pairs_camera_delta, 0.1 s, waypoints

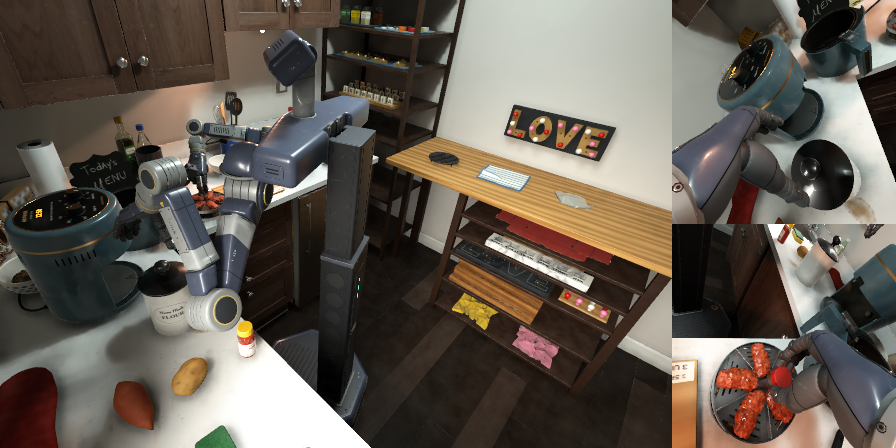R -539 -148 1424, -5 83 56, 13 56 -82, 24, tips 15 27 124, 24 65 125, 6 67 126, -11 43 56, -22 42 51. L -458 37 859, -5 83 56, 93 25 -28, 96, tips 15 12 123, 21 -106 124, 4 -106 125, -13 -107 122, -28 -104 102. Base. Camera 818, 5 -83 -56

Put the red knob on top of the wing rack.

R: position x=+0 y=+1 z=+1 rotation rx=+0.1 ry=+0.1 rz=+0.0 grip=-14 thumb thumb_x=+1 thumb_y=+16 thumb_z=-4 index index_x=-1 index_y=-8 index_z=-2 middle middle_x=+0 middle_y=-9 middle_z=-3 ring ring_x=+0 ring_y=+0 ring_z=+0 little little_x=+0 little_y=+0 little_z=+0 | L: position x=-1 y=+1 z=+0 rotation rx=+0.0 ry=+0.0 rz=+0.1 | base forward=+0 left=+0 turn_left=+0.0
